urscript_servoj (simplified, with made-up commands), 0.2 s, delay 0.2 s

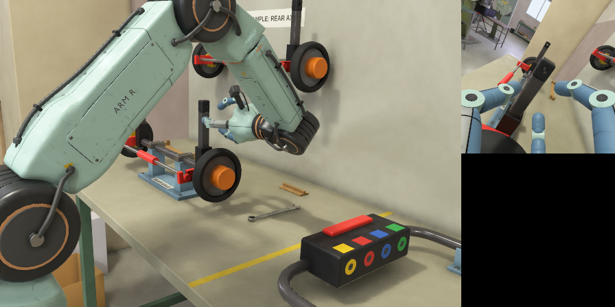R joints -6 27 97 88 87 -46, 467 307 239, -10 99 -5, 100 10 1, 48, tips 0 -32 147, 27 16 146, -28 16 146. Torso joints 157. Base. Camera -113 -547 422, 57 78 -25, 81 -58 2
servoj([-0.1130, 0.4796, 1.6945, 1.5341, 1.5109, -0.8087])
rq_move(169)
set_thumb([0.000, -0.032, 0.147])
set_index([0.027, 0.016, 0.146])
set_middle([-0.028, 0.016, 0.146])
set_torso([0.157])
set_base([0.000, 0.000, 0.0000])

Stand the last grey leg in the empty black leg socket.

servoj([-0.0572, 0.3806, 1.7828, 1.5021, 1.5580, -0.8004])
rq_move(129)
set_thumb([0.000, -0.043, 0.147])
set_index([0.037, 0.022, 0.146])
set_middle([-0.038, 0.021, 0.146])
